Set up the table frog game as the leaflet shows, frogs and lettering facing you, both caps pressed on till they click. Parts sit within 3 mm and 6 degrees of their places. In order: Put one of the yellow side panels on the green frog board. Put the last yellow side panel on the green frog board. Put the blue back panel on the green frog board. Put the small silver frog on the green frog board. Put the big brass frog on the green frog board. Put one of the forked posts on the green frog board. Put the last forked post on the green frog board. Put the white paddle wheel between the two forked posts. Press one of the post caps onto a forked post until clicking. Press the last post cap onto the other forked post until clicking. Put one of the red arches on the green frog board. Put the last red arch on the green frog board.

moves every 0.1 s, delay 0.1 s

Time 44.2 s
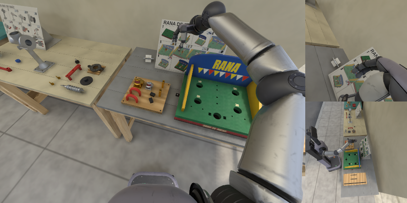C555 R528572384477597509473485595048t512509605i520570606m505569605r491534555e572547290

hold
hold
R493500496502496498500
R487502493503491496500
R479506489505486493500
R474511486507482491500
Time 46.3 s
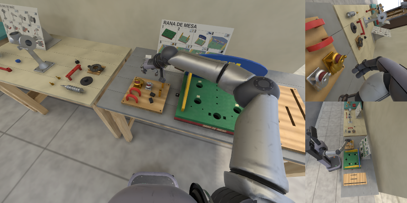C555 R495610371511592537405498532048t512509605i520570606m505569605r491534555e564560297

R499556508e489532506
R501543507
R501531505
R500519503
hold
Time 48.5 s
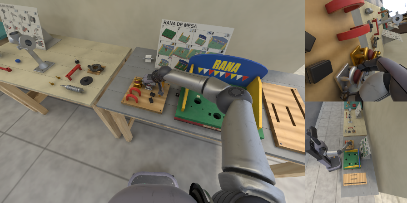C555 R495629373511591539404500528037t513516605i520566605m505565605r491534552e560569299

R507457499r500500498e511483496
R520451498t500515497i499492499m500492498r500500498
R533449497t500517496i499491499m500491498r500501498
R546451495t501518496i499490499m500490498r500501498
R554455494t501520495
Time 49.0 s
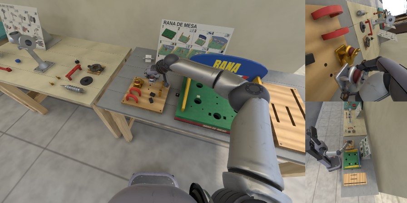C555 R504612373512591539404500529036t513516604i520565605m505565605r491535549e569561295

R559460493i499489498m500489497r500501498
R562464493e536494477
R564469494e535497474
R566472493e532500475
R567476493e529500475
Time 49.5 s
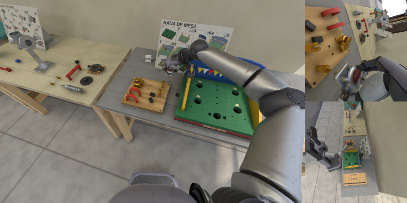C555 R528598371511591539404500528036t513516604i520565605m505564605r491536547e583558286

R568479493e526502476
R569483493e523502477
R570487493e520503479
R571492493e517504482
R571497493e514506485
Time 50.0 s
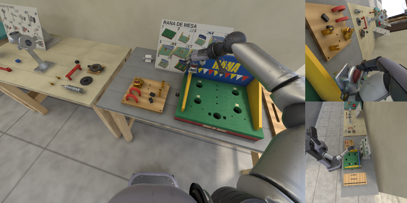C555 R556592369511591539404500528036t513516604i520565605m505564605r491536547e593559277

R570504493e512509487
R569511493
R565522493
R560533494
R549544495
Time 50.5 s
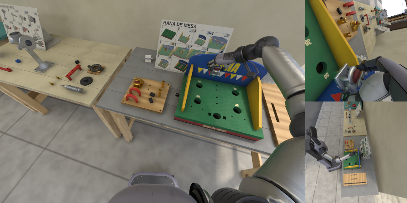C555 R583598367511591539404500528036t513516604i520565605m505564605r491536547e596563273

R537551496
R524549497
R513541498
R505527498
hold
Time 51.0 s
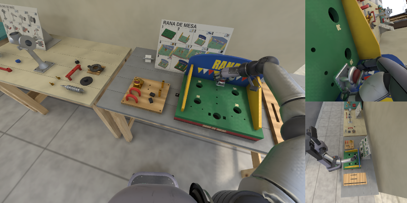C555 R594616367511591539404500528036t513516604i520565605m505564605r491536547e596569273

hold
hold
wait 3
R499498500
hold
hold
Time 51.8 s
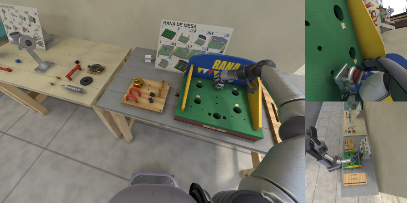C555 R594617367512591539404500528036t513516604i520565605m505564605r491536547e596570274

hold
R499499500
R499500500498500501500
R499501500497500502500
R499502500495500503500
R499502500495501503500
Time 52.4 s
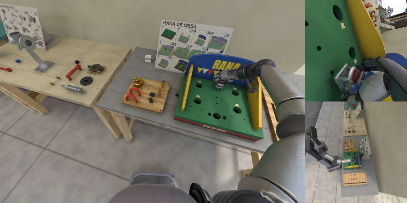C555 R594618367510593537404499529036t513516604i520565605m505564605r491536547e594570276

R498503499
R499504499
R499505499499500500500
R499506499
R499506499
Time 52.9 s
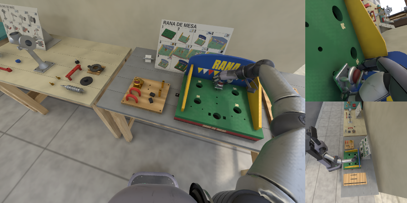C555 R594620367508594533404498529036t513516604i520565605m505564605r491536547e593571278

R499506499
R499506499
R499506499
R499506499
R499505499t502520495i499490498
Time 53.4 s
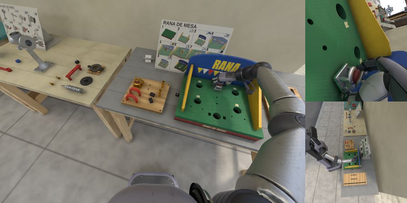C555 R594623367508594533404498529036t513516604i520565605m505564605r491536547e592572278

R499503499
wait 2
Rt502515497i500493499m499492498
R499499499t501505500i500498500m500497500
R499498499t500499500i500501500m500501500
R499495499t500498500i500502500m500502500
R499486497t500497500i500503500m500503500
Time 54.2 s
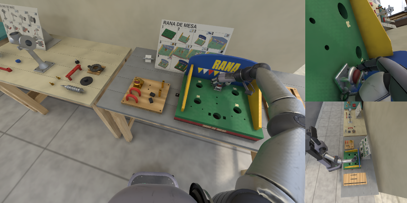C555 R594624367509594533404499529040t512513605i520566605m505566605r491536547e592573278

R497473495t500496500i500504500m500504500
R490458493t500488500i500511500m500511500r500499504e510485487
R480447492i500509500r500498505e512481485
R466447493t500493500r500498506e511483484
R453452495m500502500r500499505
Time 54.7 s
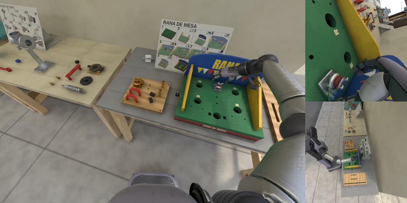C555 R589608365509594533404499529062t512502605i520577605m505577605r492534552e596566273

R442462498
R435470501501500499500r500500502
R431479502
R429485503
R428490504e487492516
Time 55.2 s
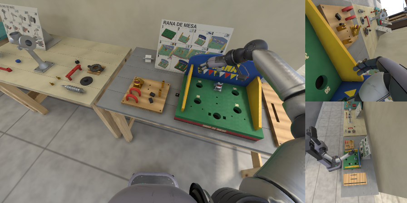C555 R564597365510594534404499529063t512502605i520577605m505577605r492534555e596561273

R427494505e483494521
R427498506501499500500e480495523
R427500506e477494524
R427503507e473494526
R428505507e469495528
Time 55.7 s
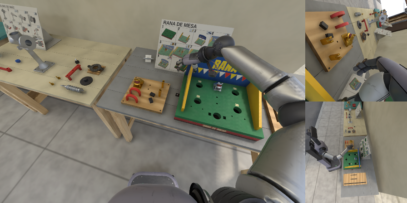C555 R536596367510593534404499529063t512502605i520577605m505577605r492534555e588558282

R428508507
R428510507501500499500
R429512508
R429514509e454500526
R430517509e451505525
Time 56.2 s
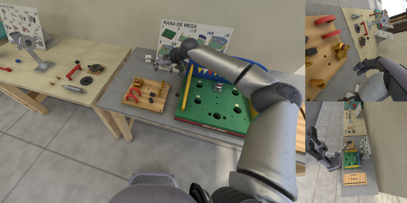C555 R508600371511593535404500529063t512502605i520577605m505577605r492534555e572556293

R431521509
R433526510
R437531511501499499500
R448538511
R462544511
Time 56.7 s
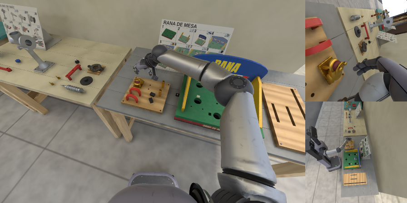C555 R483611375511593535404501528063t512502605i520577605m505577605r492534555e550561301

R478547510501500500500
R491545509e480532501
R498538506
R500529504
R500517502
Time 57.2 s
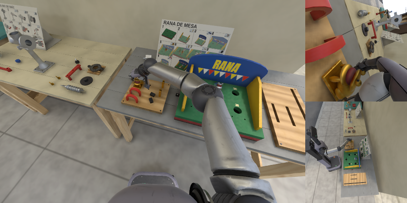C555 R478628379511593535404500528063t512502605i520577605m505577605r492534555e541572302

hold
R500502500
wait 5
R500500499
R501500499
hold
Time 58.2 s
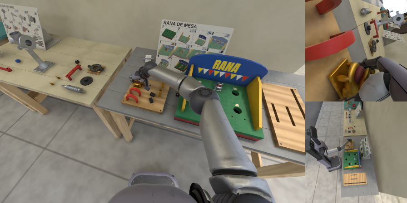C555 R478631379511593536404500528063t512502605i520577605m505577605r492534555e540574302

hold
hold
hold
Rt500504500i500495500m500495500
hold
Rt500504500i500495500m500495500
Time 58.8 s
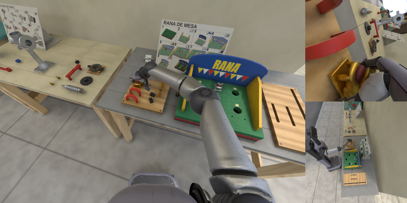C555 R478631379511593536404500528057t512504605i520574605m505574605r492534555e541574302

Rt500504500i499500500m500495500
Rt500504500i500501500m500501500
Ri500501500m500501500
Rt500504500
hold
Rt500499500
Rt501509499i500495500m500495499
Rt501520497i499489500m500489498r500500498
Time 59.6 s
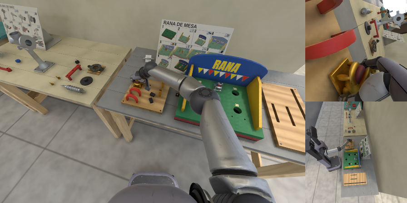C555 R478631379511593536404500528048t513511604i520572605m505571605r492534554e541574302

Rt502529493i499485499m500485497
Rr500500497
Rt502529493i499484498m500485497
R499493499r500500498
R499484499r500500498
R501471498m499485497r500500498
R506459497
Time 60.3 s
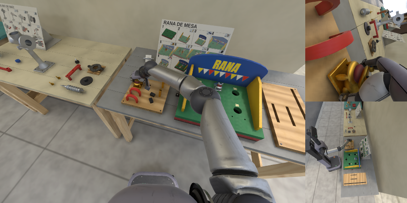C555 R478628379511593535404501528046t514512605i520571605m506571605r492534550e541572302

R517450493r500501498
R533448488e543470494
R547451483e556473488
R558457479t500528493i499487499m499483496r500501498
R563463477
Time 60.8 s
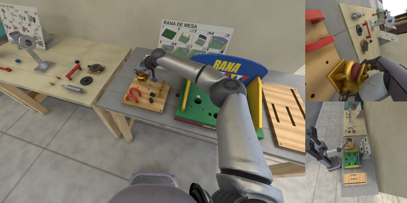C555 R491610375511593536404501528046t513512605i520570605m505572606r492535548e558560299

R566469476
R568473476e559492469
R569477475
R570480475
R571483475
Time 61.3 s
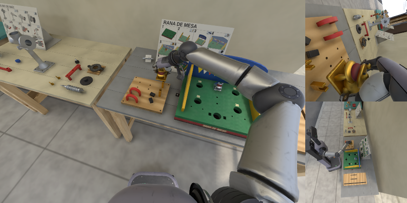C555 R518599366511593536404500528045t512512605i519569605m505572606r491536547e581556287

R571486475
R571488474e541508457
R571491474
R572495474
R572499475
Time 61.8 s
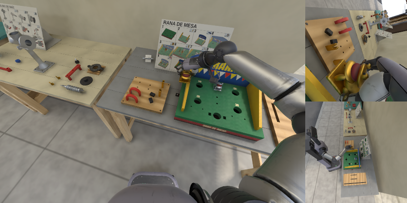C555 R546596357511593536404500528045t512512605i519569605m505572606r491536547e597559271

R572503475
R570508475500500500500
R569515475
R564525477
R558536480
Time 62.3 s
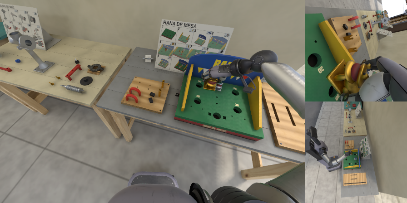C555 R574600348511593536404500528045t512512605i519569605m505572606r491536547e605563256

R545542484
R529542489
R515533493
R506519496
hold
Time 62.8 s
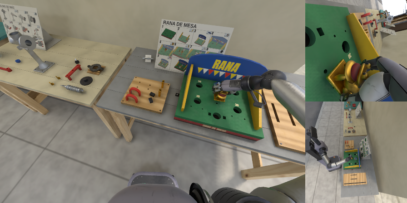C555 R587615344511593536404500528045t512512605i519569605m505572606r491536547e607567251

hold
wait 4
R498498500
hold
hold
hold
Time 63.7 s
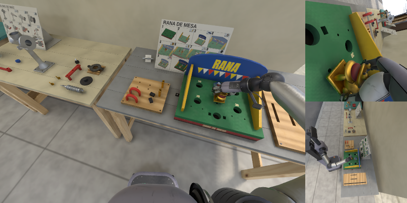C555 R587616344511593536404500528045t512512605i519569605m505572606r491536547e607567251

R499491499499500501500
R499486499497500503500
R499485500495500504500
R499489500493501505500
R500495501492501505500t503528493i500488499r500501500
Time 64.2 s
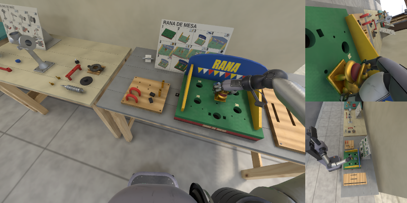C555 R587613344508595532404498529045t512512605i519569605m505572606r491536547e606566253

R500500501491501505500
R500506501492501505500
R499510500493501504500e497505511
R499508499495501503500
R499504499
